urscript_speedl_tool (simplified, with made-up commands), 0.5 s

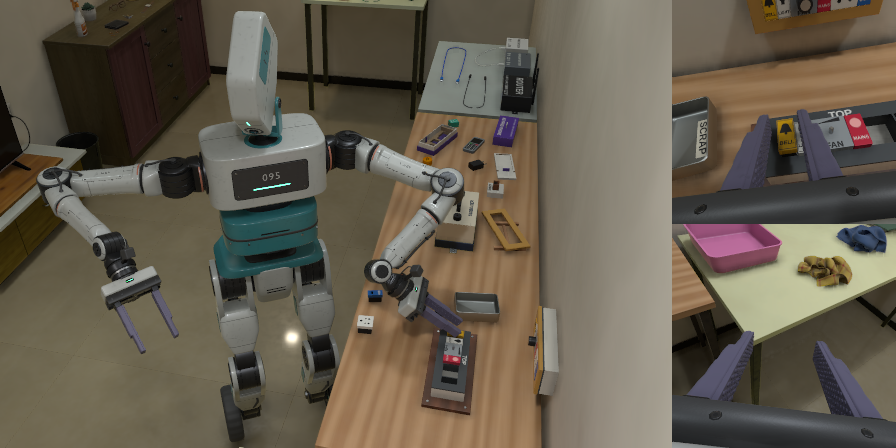R -428 1103 1076, 50 54 -67, -80 0 -60, 70. L 295 1251 1257, 80 57 -20, -24 0 -97, 32. Base. Camera 1339, -1 59 81, 100 2 0

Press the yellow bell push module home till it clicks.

right: speedl(in_tool([0.000, 0.000, 0.000, 0.00, 0.00, 0.00]), a=5)
right: rq_move(116)
left: speedl(in_tool([0.013, 0.000, -0.009, 0.00, 0.00, 0.00]), a=5)
left: rq_move(255)
set_base([0.000, 0.000, 0.000])
